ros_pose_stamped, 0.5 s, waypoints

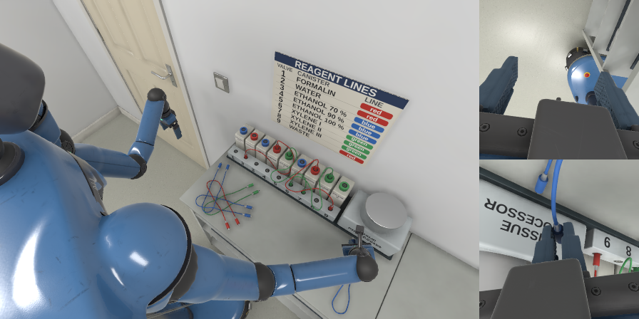R 552 -522 90, 57 11 -81, -56 77 -29, 12. L 500 428 161, 0 0 -100, 0 -100 0, 94. Base. Camera 109 -391 1065, 41 39 -82, 62 -78 -6
right_pose: {position: {x: 0.5516, y: -0.5224, z: 0.0903}, orientation: {x: -0.333, y: 0.891, z: -0.050, w: 0.303}}
right_gripper: {position: 0.0115}
left_pose: {position: {x: 0.4995, y: 0.4278, z: 0.1611}, orientation: {x: 1.000, y: 0.000, z: 0.000, w: 0.000}}
left_gripper: {position: 0.0940}
base: {forward: 0.0000, left: 0.0000, turn_left: 0.000}

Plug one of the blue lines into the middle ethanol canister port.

right_pose: {position: {x: 0.5301, y: -0.5396, z: 0.1431}, orientation: {x: -0.620, y: 0.680, z: -0.181, w: 0.346}}
right_gripper: {position: 0.0000}
left_pose: {position: {x: 0.4997, y: 0.4275, z: 0.1611}, orientation: {x: 1.000, y: 0.000, z: 0.000, w: 0.000}}
base: {forward: 0.0000, left: -0.0001, turn_left: 0.000}
